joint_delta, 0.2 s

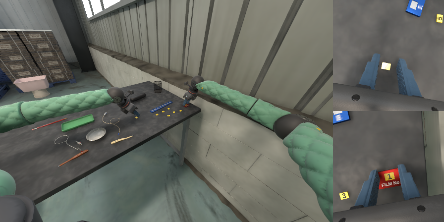R joints 80 20 -78 78 -101 75 -2, 937 65 21, 19 30 -94, 85 -53 0, 32. L joints 74 77 -77 125 73 -63 -154, 691 378 32, 44 -21 -87, -41 -91 1, 29. Torso joints 558. Camera 148 26 484, 79 20 -57, 25 -97 0

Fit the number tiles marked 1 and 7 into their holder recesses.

R504502502504501503502507
